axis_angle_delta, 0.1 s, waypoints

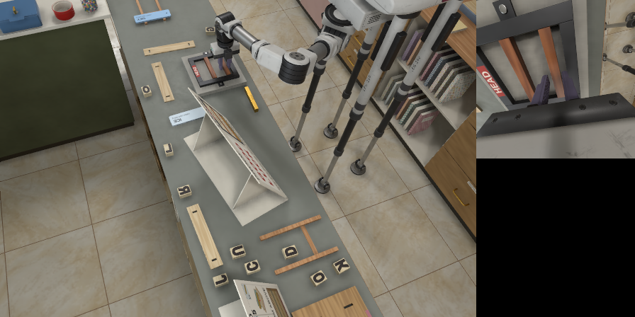R 631 -189 41, 0 -1 -100, -100 8 -1, 25. Base. Camera 1160 896 1212, -27 -46 -84, -89 45 4

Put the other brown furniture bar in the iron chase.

position: -0.2 -0.3 1.5; rotation: 0.99 -0.07 -0.08 0.9; gripper: 1.8
base: 0.0 0.0 0.0
